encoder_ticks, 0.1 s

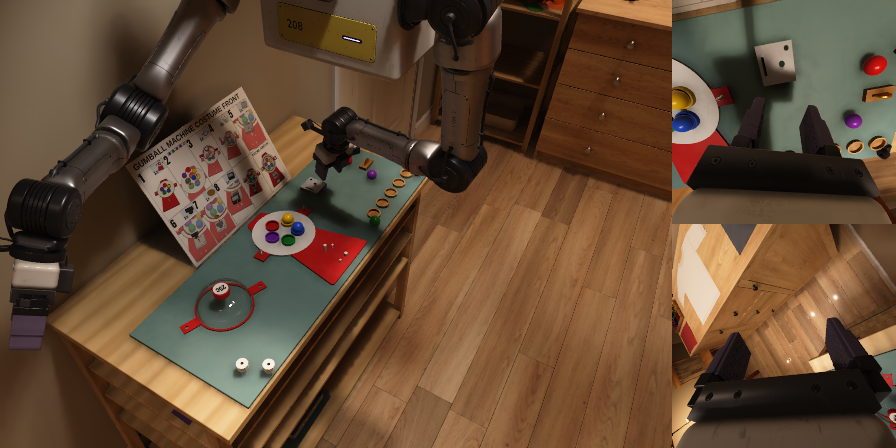R joints 49 9 -37 68 20 -68 65, 731 -109 373, 62 11 -78, -40 -80 -44, 94. L joints -11 8 -97 95 -8 -73 -13, -99 -109 101, -9 -26 -96, -94 34 0, 46. Torso joints 698. Base. Camera 888 495 999, -62 -37 -69, -51 86 0
2606,2153,1626,2817,2279,1274,2788,94,1927,2140,941,3129,1956,1221,1900,46,698,0,0,2048

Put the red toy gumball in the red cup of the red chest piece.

2606,2153,1626,2818,2279,1274,2788,94,1890,2108,893,3059,1929,1236,1882,46,698,0,0,2048
